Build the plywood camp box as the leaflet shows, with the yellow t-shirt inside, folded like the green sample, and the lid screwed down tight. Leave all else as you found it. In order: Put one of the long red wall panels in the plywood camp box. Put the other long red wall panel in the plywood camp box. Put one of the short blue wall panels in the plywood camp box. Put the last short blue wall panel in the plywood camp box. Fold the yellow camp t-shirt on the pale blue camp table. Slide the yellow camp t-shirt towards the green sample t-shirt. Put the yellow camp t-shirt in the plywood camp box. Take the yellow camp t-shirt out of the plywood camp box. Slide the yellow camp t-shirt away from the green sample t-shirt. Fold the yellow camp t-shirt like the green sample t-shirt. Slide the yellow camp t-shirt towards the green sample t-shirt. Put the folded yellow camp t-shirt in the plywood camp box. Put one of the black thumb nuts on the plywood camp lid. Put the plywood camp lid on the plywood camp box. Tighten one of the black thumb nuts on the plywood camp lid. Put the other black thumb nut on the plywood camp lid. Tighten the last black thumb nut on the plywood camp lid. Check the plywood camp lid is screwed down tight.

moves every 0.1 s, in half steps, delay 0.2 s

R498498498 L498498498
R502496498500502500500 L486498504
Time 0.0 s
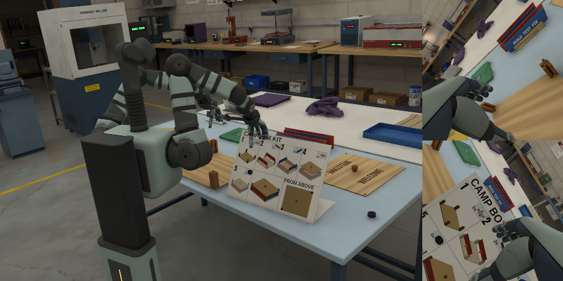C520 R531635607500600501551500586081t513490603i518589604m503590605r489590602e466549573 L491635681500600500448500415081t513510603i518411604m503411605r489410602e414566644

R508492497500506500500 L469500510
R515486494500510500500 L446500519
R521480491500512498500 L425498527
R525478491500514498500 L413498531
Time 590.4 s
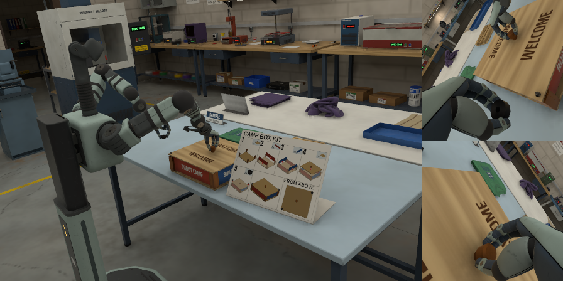C520 R484672696500600503560498580020t513522604i520553605m505556605r492536547e462590614 L422657715500600500405500469019t513478604i519445606m504448605r492464547e352572741

R498502498
R496502498 Lt503475491
R496502498
hold
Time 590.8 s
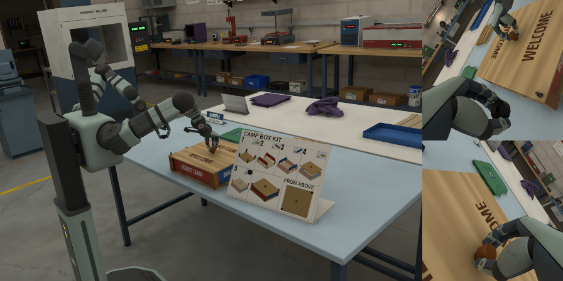C520 R484674696500600503559498580020t513522604i520553605m505556605r492536547e462590615 L422657715500600500405500469019t513478604i519445606m504448605r492464547e352572741

hold
L500502496500494500500
L503504492500488500500
L505508487500484500500t502475492i499518493
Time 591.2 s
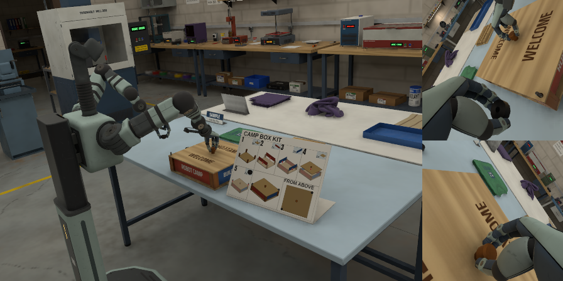C520 R484674696500600503559498580020t513522604i520553605m505556605r492536547e462590615 L422657715500600500405500468019t513478604i519445606m504448605r492464547e352572741

L506510485500478500500
L508512485502476500500
L508512485502474500500
L508512485500474500500
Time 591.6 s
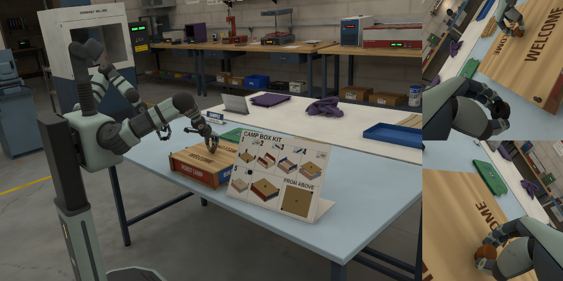C520 R484674696500600503559498580020t513522604i520553605m505556605r492536547e462590615 L424659712500600500411500455019t510479604i521446605m505448605r492464547e358570735

L506512483500476500500t506475491m500507496
L506512483500476498500
L506512485500476498500
L508512485500476500500
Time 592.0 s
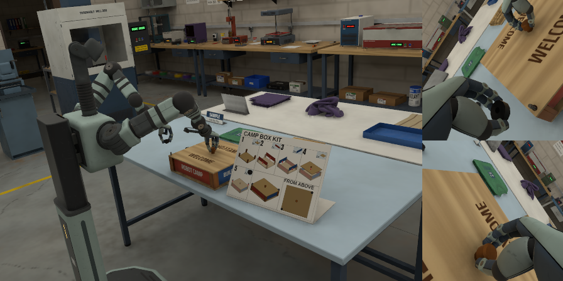C520 R484674696500600503559498580020t513522604i520553605m505556605r492536547e462590615 L426662709500600500420500439019t510478604i521446605m505448605r492464547e368569726

L508512483500476500500
L506512485502476500500t507475491
L506510485502476500500
L505508487500480500500
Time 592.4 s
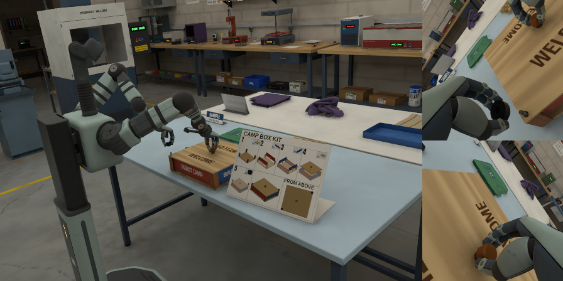C520 R484674696500600503559498580020t513522604i520553605m505556605r492536547e462590615 L428665706500600500433500426019t510478604i521446605m505448605r492464547e376570718

L503506492500486500500
L500504496500492500500
hold
hold
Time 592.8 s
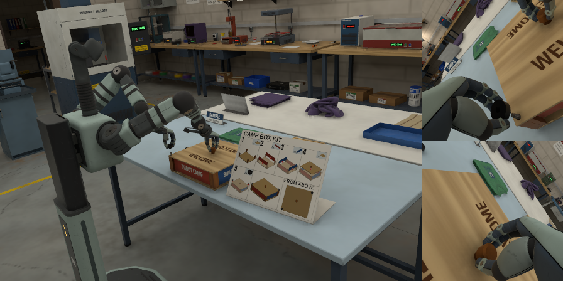C520 R484674696500600503559498580020t513522604i520553605m505556605r492536547e462590615 L430667703500600500443500418019t511478604i521446605m505448605r492464547e381572711

hold
hold
Lt507475491i496518493m500507498
L496498502
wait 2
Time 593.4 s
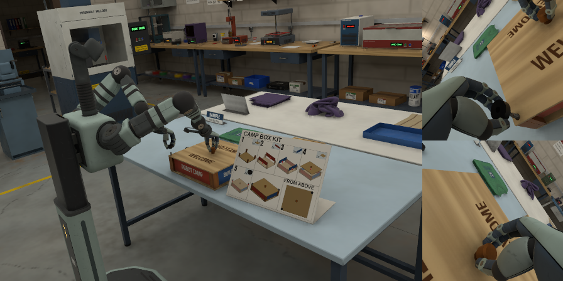C520 R484674696500600503559498580020t513522604i520553605m505556605r492536547e462590615 L430667703500600500444500417019t512478605i521445605m505448605r492464547e382572710

hold
Rt503523492i498489496 L496506498
L494512497
L494516499t502474491i497518493m500505498
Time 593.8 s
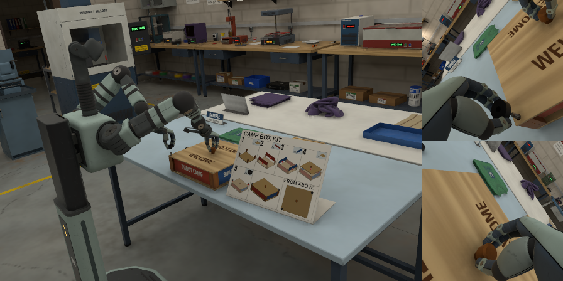C520 R484674696500600503559498580020t513522604i520553605m505556605r492536547e462590615 L430667704500600500444500417019t514479605i520445605m505449605r492464547e382572711

L496518500
L496516500
L498512498
L498508500e507512507
